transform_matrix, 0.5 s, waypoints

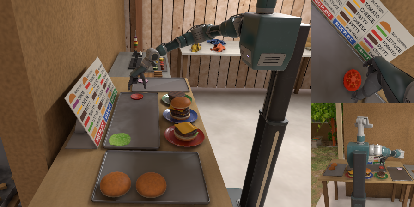R 617 -324 72, -1 0 -100, 96 27 -1, 60, tips 15 -4 125, 15 99 126, 6 43 74, -10 40 66, -22 39 59. Base. Camera 517 1080 639, -1 -90 -43, -100 0 2
matrix: -0.270 0.963 -0.008 0.617 0.963 0.270 -0.005 -0.324 -0.003 -0.009 -1.000 0.072; gripper: 0.060; thumb: 0.015 -0.004 0.125; index: 0.015 0.099 0.126; middle: 0.006 0.043 0.074; ring: -0.010 0.040 0.066; little: -0.022 0.039 0.059
base: 0.000 0.000 0.000

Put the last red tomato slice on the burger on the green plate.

matrix: -0.270 0.963 -0.007 0.619 0.963 0.270 -0.005 -0.322 -0.003 -0.008 -1.000 0.029; gripper: 0.061; middle: 0.006 0.043 0.075; little: -0.021 0.039 0.060
